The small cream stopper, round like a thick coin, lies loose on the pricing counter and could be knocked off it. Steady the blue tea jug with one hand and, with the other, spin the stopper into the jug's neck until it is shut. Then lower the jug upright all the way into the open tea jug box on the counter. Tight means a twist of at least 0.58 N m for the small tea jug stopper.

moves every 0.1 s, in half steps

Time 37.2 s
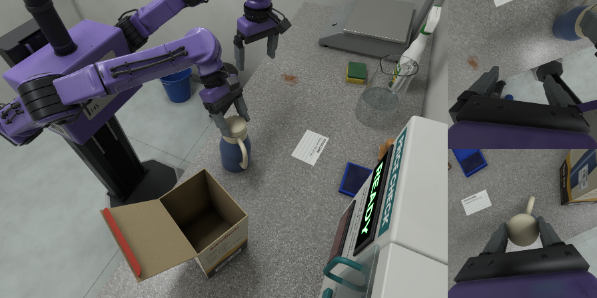C553 R501635370533588467429500429062e407588353 L516619418500600500413500451094e469591482

R500462500500500500490
R500426500
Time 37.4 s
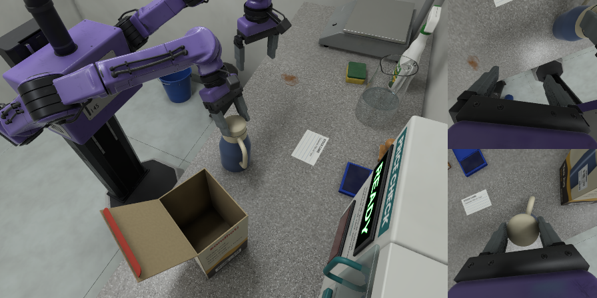C553 R501634370533589467430500429062e407588354 L516619418500600500413500451094e469592482

R498390499
R497362501
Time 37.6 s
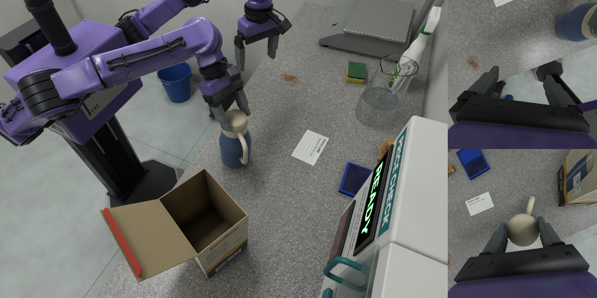C553 R501627370532589467429499429062e406586356 L516619417500600500413500451094e469591482

R497350501
R495346497499498497500
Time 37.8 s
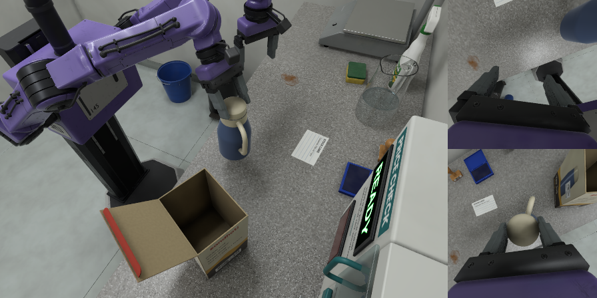C553 R501615369532589467429499429062e406584361 L516619418500600500413500451094e469591482

R487348491499496497500
R465356476498488495500
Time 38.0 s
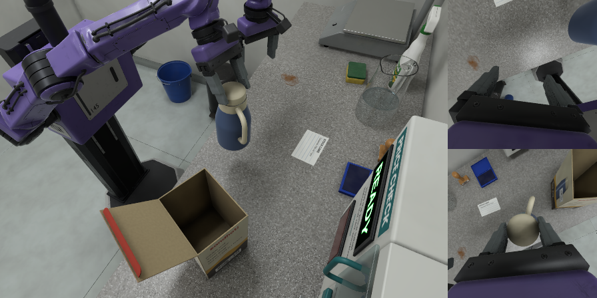C553 R501603369533589467430499429062e406583367 L516619418500600500413500451094e469591482

R437370455496480494500
R414390430496474494500
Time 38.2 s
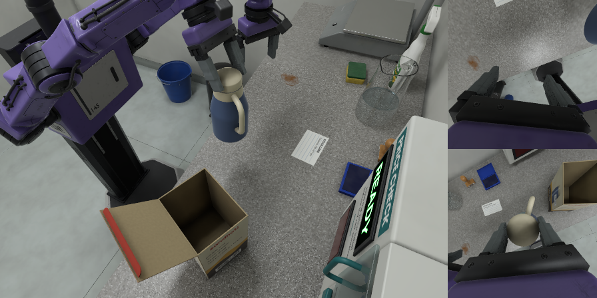C553 R498592367535588468433500426062e403580368 L517619418499600500413499451094e469591482

R402414406496470494500
R408440384498470495500
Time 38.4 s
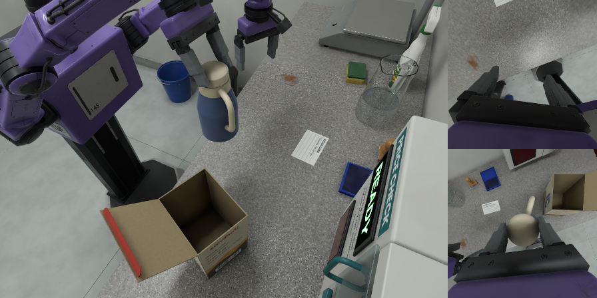C553 R490584360539587470439500421062e395574359 L516619418500600500413499451094e469591482

R426462371498474495500
R451478361497478496500
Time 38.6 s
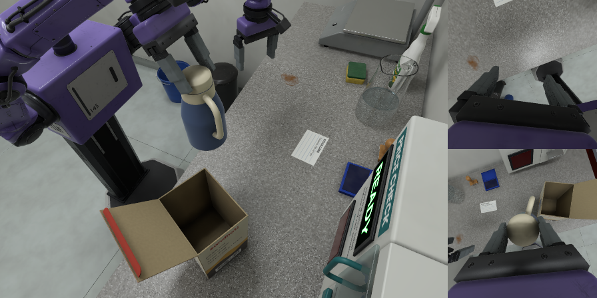C553 R483580350543586473446500416062e386571349 L516619417500600500413500451094e469591482

R473490354499484497500
R486496354498488499500
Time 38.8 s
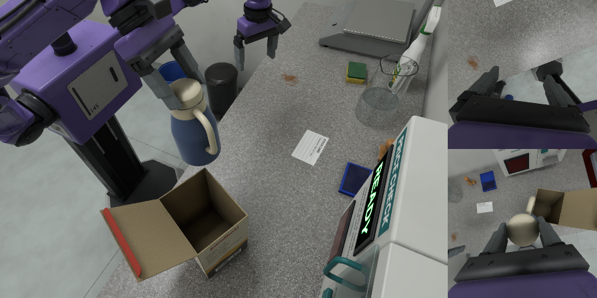C553 R480579339545586475451500413062e382572342 L516619417500600500413500451094e469591482

R495500354
R498502371498494499500
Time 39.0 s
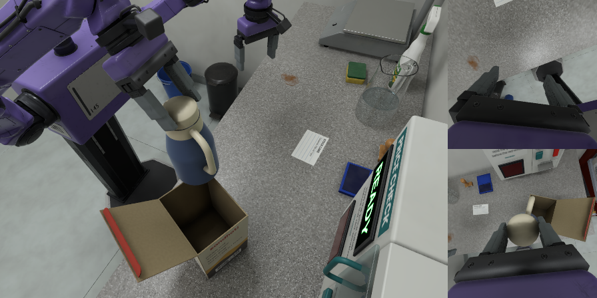C553 R480579327546586476453500412062e381574338 L516619418500600500413500451094e469591482

R499502394
R500500428
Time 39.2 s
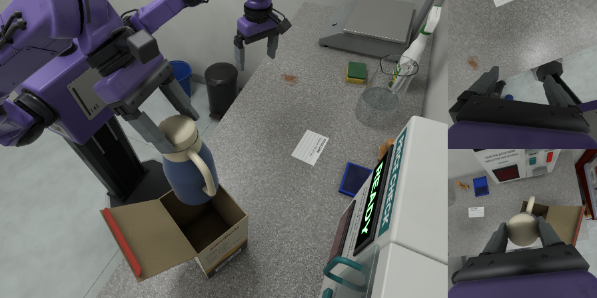C553 R480580317546585476454500411062e382576336 L516619417500600500413500451094e469591482

R500498460
hold
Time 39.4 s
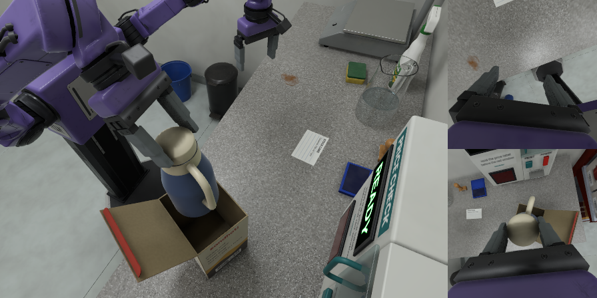C553 R480580312547585476455500411062e383577336 L516619417500600500413500451094e469591482

hold
hold
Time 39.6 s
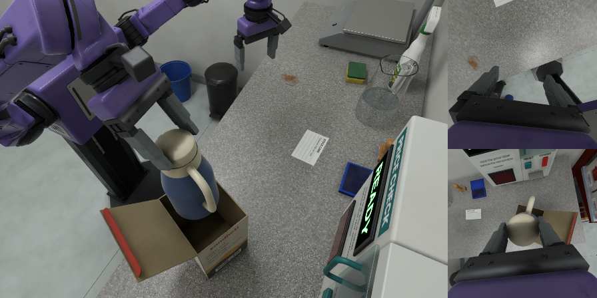C553 R480580312547585476455500411062e383577336 L516619418500600500413500451094e469591482

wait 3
R498496504
hold
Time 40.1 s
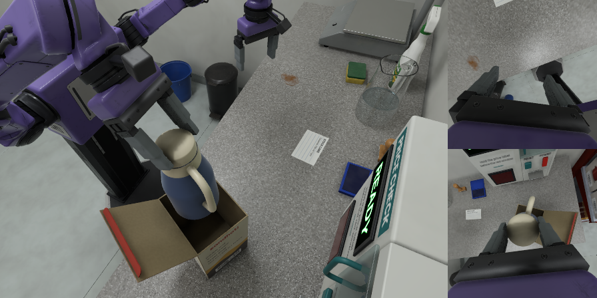C553 R480580312547585476454500411062e383577336 L516619417500600500413500451094e469591482

hold
hold
R499522502
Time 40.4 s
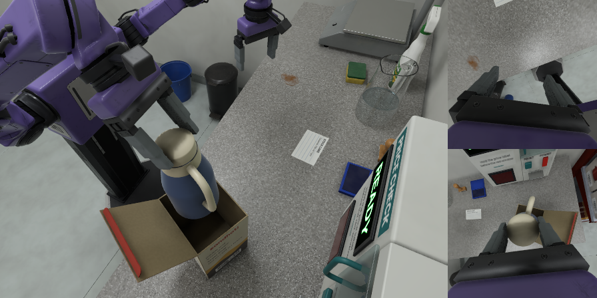C553 R480580312547585476454500411062e383577336 L516619418500600500413500451094e469591482

R502550501501500503500
R504582500504498506500
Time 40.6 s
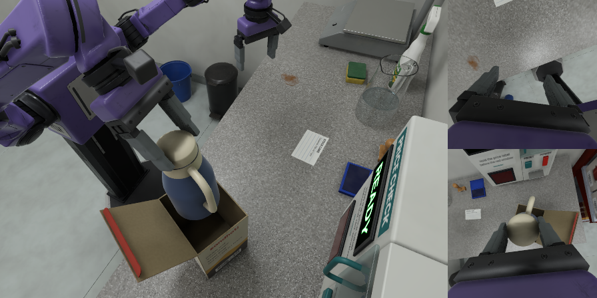C553 R480583312546585476454500411062e382578334 L516619418500600500413500451094e469591482

R505602498504498509500
R505620498
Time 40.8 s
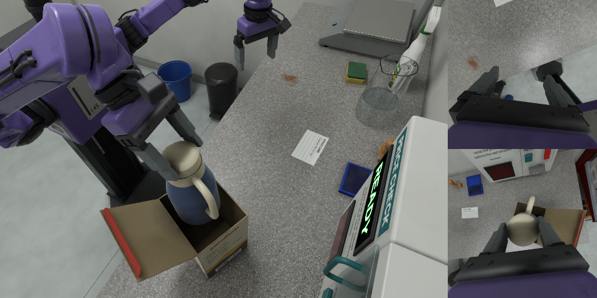C553 R481590312545587477455500411062e381580331 L516619418500600500413500451094e469591482

R502632501502500505500
R499642502
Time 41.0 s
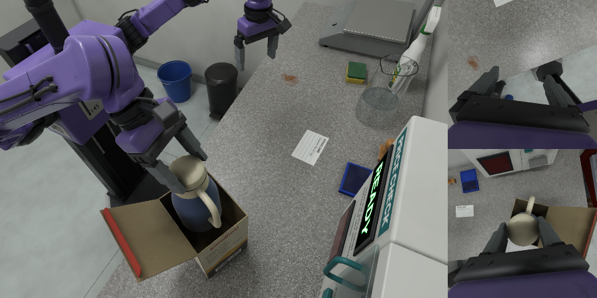C553 R481601312543587478455500411062e379583326 L516619417500600500413500451094e469591482

R496646504
R496640504
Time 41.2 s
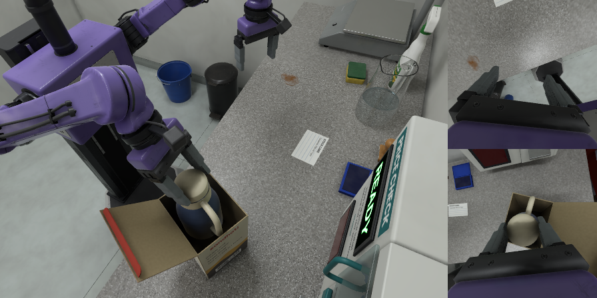C553 R481613312543587478455499411062e376587321 L516619418500600500413500451094e469591482

R496628504
R496600503e489528477
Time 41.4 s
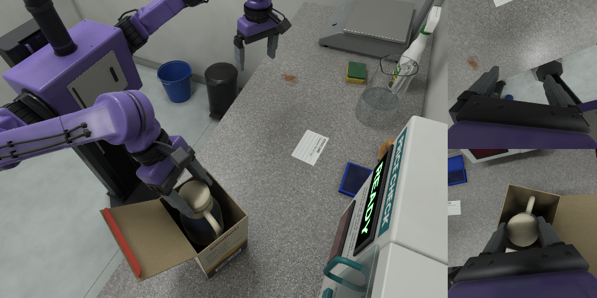C553 R481624312543587478455500411062e375591318 L516619417500600500413500451094e469591482

R496572503502500501500
R496540503
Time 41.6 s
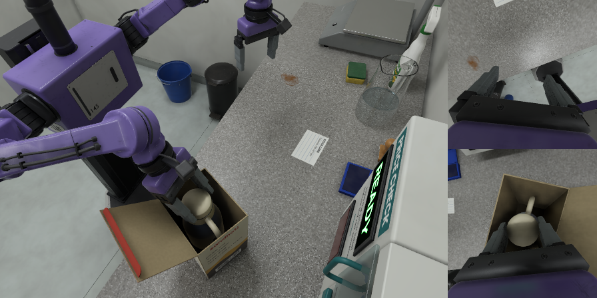C553 R481631312543588478455500411062e374593316 L516619417500600500413500451094e469592482

hold
hold
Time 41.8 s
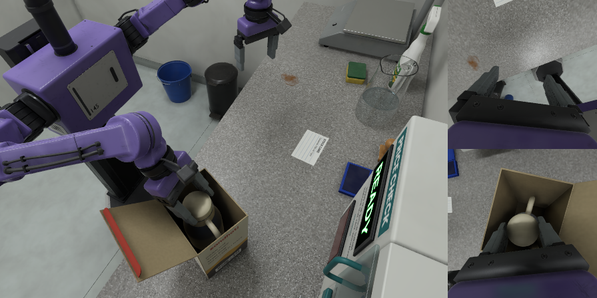C553 R481633312543588478455500411062e374594316 L516619418500600500413500451094e469591482

hold
hold
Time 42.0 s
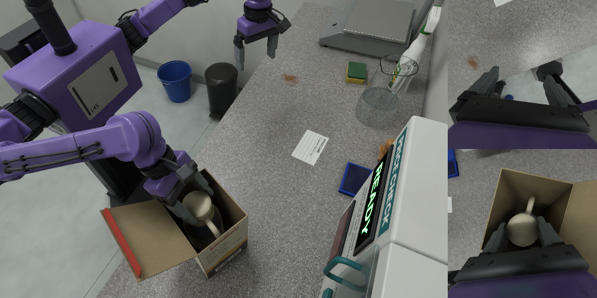C553 R481633312543588478455500411062e374594316 L516619418500600500413500451094e469591482

R500502500502500501510
R500502500502500501509
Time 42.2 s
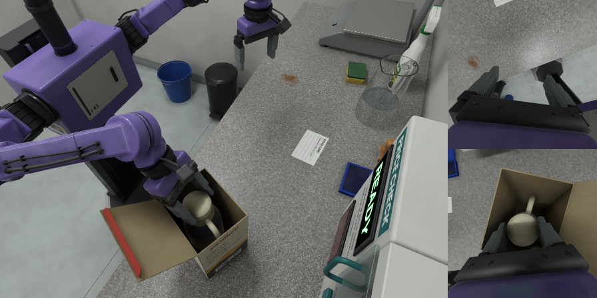C553 R481634312543588478455500411072e374594316 L516619418500600500413500451094e469592482

hold
R500500500
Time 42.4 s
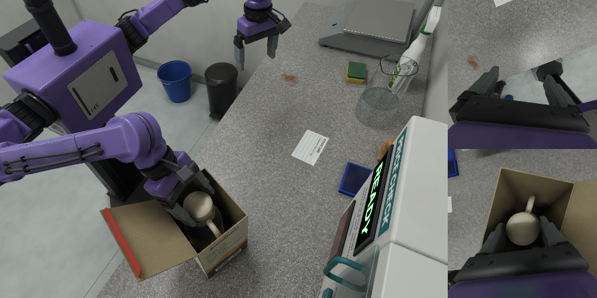C553 R481634312543588479455500411071e374594316 L516619418500600500413500451094e469592482

R500496500
R496472503
R491440504
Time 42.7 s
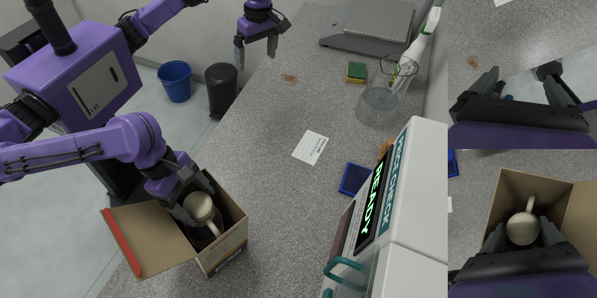C553 R481633312543588479455500411071e374594316 L516619418500600500413500451094e469592482

R476404512
R459380520498500499517
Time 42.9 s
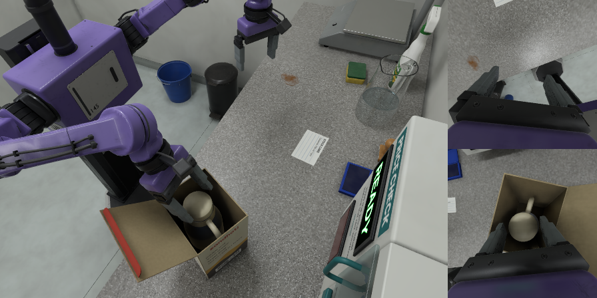C553 R480627313543588479455501411071e373591317 L516619417500600500413500451094e469592482

R437372531
R423378537499500502517
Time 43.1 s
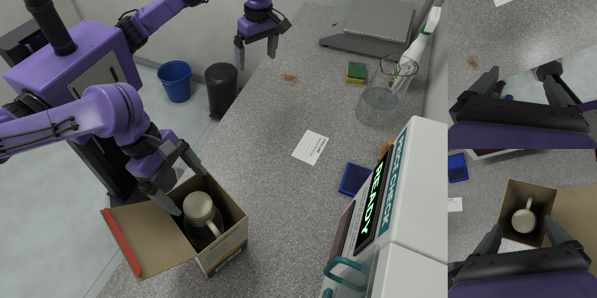C553 R476617315543588478455500411088e370587319 L516619418500600500413500451094e469592481

R423400537
R437426531
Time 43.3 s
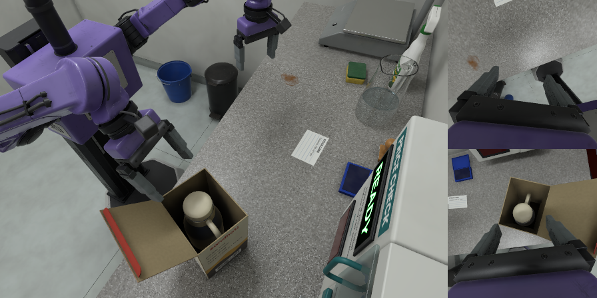C553 R469607318543588478455500411094e366584320 L516619418500600500413500451094e469592481

R462456519
hold
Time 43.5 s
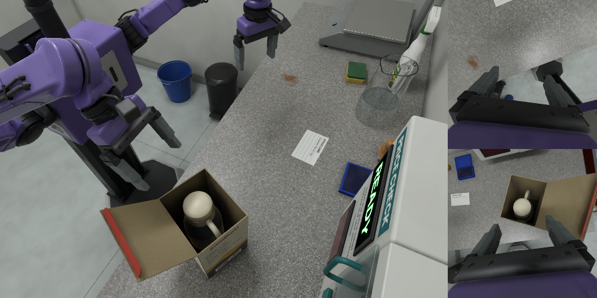C553 R465603320543588478455500411094e363582321 L516619418500600500413500451094e469592481

R495494502
R498500499500500500500
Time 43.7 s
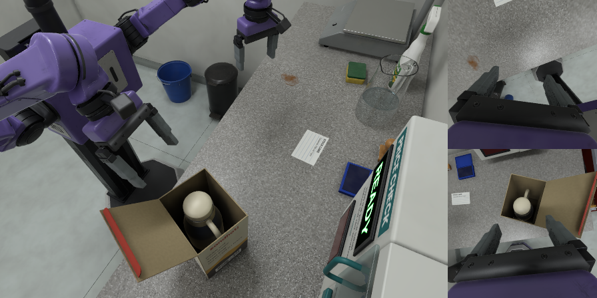C553 R464602320542588478455500411094e363582321 L516619418500600500413500451094e469592482

hold
hold
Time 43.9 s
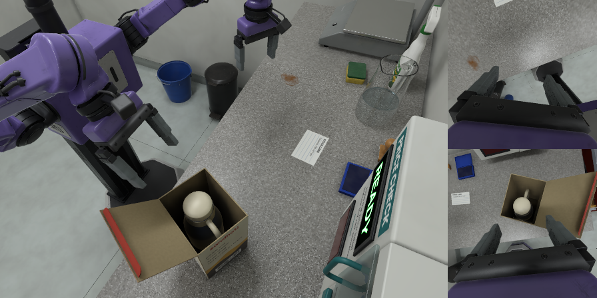C553 R464602320542588478455500411094e362582321 L516619418500600500413500451094e469592482

hold
hold
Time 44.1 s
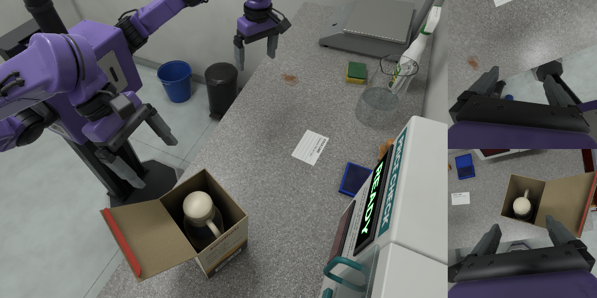C553 R464602320543588478455500411094e362582321 L516619418500600500413500451094e469592482

hold
hold
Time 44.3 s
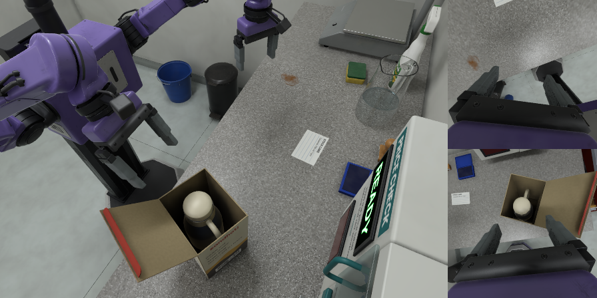C553 R464602320542588478455500411094e362582321 L516619418500600500413500451094e469592482

hold
hold
